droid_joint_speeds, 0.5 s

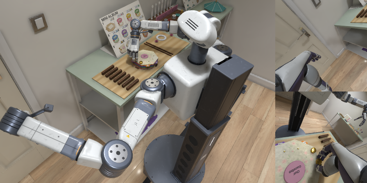R joints 86 18 -89 64 124 -89 -92, 547 -29 69, 0 1 -100, -73 68 1, 18, tips 15 27 124, 24 61 126, 6 60 126, -10 40 66, -22 39 60. L joints 85 124 -68 86 114 -78 -36, 228 703 223, 0 0 -100, -100 0 0, 96, tips 15 12 123, 21 -106 124, 4 -106 125, -13 -107 122, -28 -104 102. Torso joints 576. Base. Camera -375 632 925, 56 -41 -72, -58 -81 1

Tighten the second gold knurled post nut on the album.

[0.00, 0.39, -0.02, 0.62, -0.24, 0.80, 1.19, 1.00, 0.002, 0.027, -0.006, -0.002, -0.007, -0.003, 0.000, -0.007, -0.005, 0.000, 0.000, -0.006, 0.002, 0.000, -0.005, 0.00, 0.00, 0.00, 0.00, 0.00, 0.00, 0.00, 0.00, 0.000, 0.000, 0.000, 0.000, 0.000, 0.000, 0.000, 0.000, 0.000, 0.000, 0.000, 0.000, 0.000, 0.000, 0.000, 0.000, 0.000, 0.000, 0.000]
